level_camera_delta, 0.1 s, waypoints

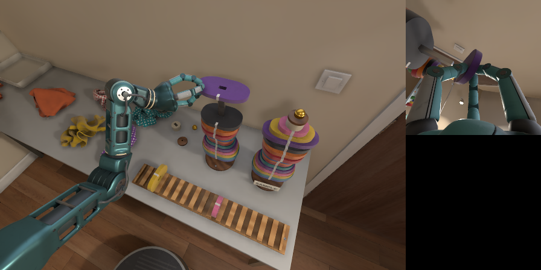R -34 428 493, 91 2 42, 1 -100 3, 12, tips 0 -21 151, 10 6 150, -9 5 148. Base. Camera 1692, -5 82 57, 100 6 0

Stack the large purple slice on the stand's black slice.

R498517502502498501488t500515494i493489494m505493496 B500500500
